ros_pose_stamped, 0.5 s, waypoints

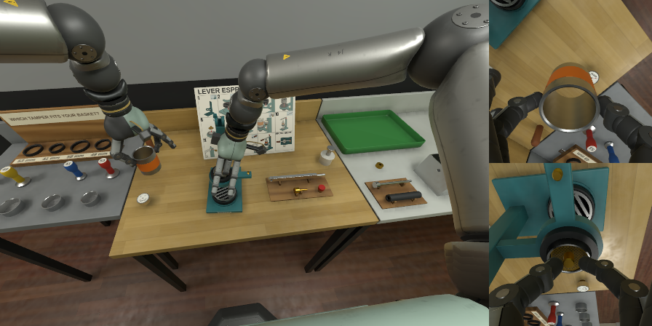R 539 5 177, 8 28 -96, -99 11 -5, 16, tips 0 -17 145, 23 98 133, 0 16 147, -23 98 133. L 549 222 252, 2 1 -100, -64 77 -1, 53, tips 0 36 145, 23 -78 145, 0 -35 146, -23 -78 145. Base. Camera 135 -10 641, 66 -8 -74, -13 -99 0
right_pose: {position: {x: 0.5389, y: 0.0048, z: 0.1770}, orientation: {x: -0.661, y: 0.735, z: 0.080, w: 0.127}}
right_gripper: {position: 0.0158}
right_thumb: {thumb_x: 0.0000, thumb_y: -0.0172, thumb_z: 0.1451}
right_index: {index_x: 0.0230, index_y: 0.0980, index_z: 0.1332}
right_middle: {middle_x: 0.0000, middle_y: 0.0162, middle_z: 0.1466}
right_ring: {ring_x: -0.0230, ring_y: 0.0977, ring_z: 0.1334}
left_pose: {position: {x: 0.5493, y: 0.2221, z: 0.2523}, orientation: {x: -0.340, y: 0.940, z: -0.001, w: 0.012}}
left_gripper: {position: 0.0531}
left_thumb: {thumb_x: 0.0000, thumb_y: 0.0357, thumb_z: 0.1447}
left_index: {index_x: 0.0230, index_y: -0.0778, index_z: 0.1450}
left_middle: {middle_x: 0.0000, middle_y: -0.0351, middle_z: 0.1464}
left_ring: {ring_x: -0.0230, ring_y: -0.0784, ring_z: 0.1448}
base: {forward: 0.0000, left: 0.0000, turn_left: 0.000}

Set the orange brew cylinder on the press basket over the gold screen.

right_pose: {position: {x: 0.5398, y: 0.0070, z: 0.1707}, orientation: {x: -0.661, y: 0.735, z: 0.079, w: 0.126}}
right_gripper: {position: 0.0159}
right_thumb: {thumb_x: 0.0000, thumb_y: -0.0165, thumb_z: 0.1451}
right_index: {index_x: 0.0230, index_y: 0.1001, index_z: 0.1310}
right_middle: {middle_x: 0.0000, middle_y: 0.0159, middle_z: 0.1468}
right_ring: {ring_x: -0.0230, ring_y: 0.1024, ring_z: 0.1293}
left_pose: {position: {x: 0.5493, y: 0.2235, z: 0.2530}, orientation: {x: -0.336, y: 0.942, z: -0.002, w: 0.005}}
left_gripper: {position: 0.0383}
left_thumb: {thumb_x: 0.0000, thumb_y: 0.0214, thumb_z: 0.1418}
left_index: {index_x: 0.0230, index_y: -0.0779, index_z: 0.1450}
left_middle: {middle_x: 0.0000, middle_y: -0.0149, middle_z: 0.1423}
left_ring: {ring_x: -0.0230, ring_y: -0.0795, ring_z: 0.1445}
base: {forward: -0.0008, left: 0.0007, turn_left: 0.000}
